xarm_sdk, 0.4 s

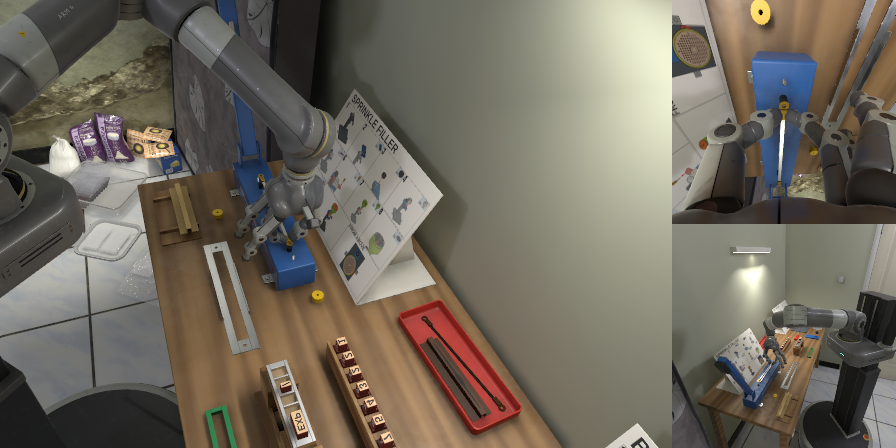R 464 -261 100, 4 16 -99, -77 64 7, 2, tips 0 -14 175, 30 94 176, 0 11 177, -30 95 177. Base. Camera -217 -700 868, 67 32 -67, 48 -88 6
arm.set_servo_cartesian([464.2, -261.1, 100.4, 175.7, 8.3, -130.2])
arm.set_gripper_position(9)
arm.move_thumb(0.0, -14.1, 174.6)
arm.move_index(30.3, 94.1, 176.4)
arm.move_middle(0.0, 10.8, 177.3)
arm.move_ring(-30.3, 94.6, 176.6)
base.move(0.0, 0.0, 0.0)

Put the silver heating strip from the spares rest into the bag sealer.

arm.set_servo_cartesian([464.3, -260.1, 94.0, 175.7, 8.4, -130.2])
arm.set_gripper_position(0)
arm.move_thumb(0.0, 12.9, 160.5)
arm.move_index(30.3, 94.9, 176.4)
arm.move_middle(0.0, -32.1, 149.3)
arm.move_ring(-30.3, 94.2, 176.7)
base.move(-0.2, 0.0, 0.0)
